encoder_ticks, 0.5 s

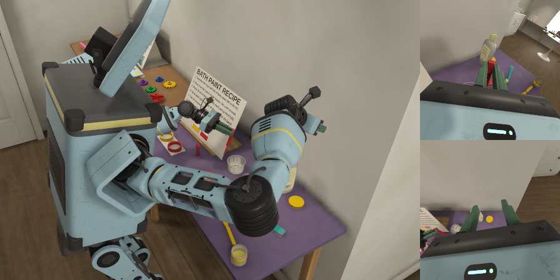R joints 133 66 -107 114 69 -53 -134, 560 -308 487, 80 16 -57, 21 -98 1, 50. L joints 25 15 -14 105 64 -52 143, 519 84 225, 56 -78 -26, -79 -60 10, 13. Torso joints 499. Base. Camera -165 -948 1127, 39 69 -61, 87 -49 0
3563,2798,831,3343,2837,1450,519,50,2333,2218,1890,3244,2781,1453,3679,13,499,0,0,2048

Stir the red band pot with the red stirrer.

3563,2797,831,3343,2837,1449,520,50,2298,2362,1987,3316,2754,1294,3852,0,499,0,0,2048
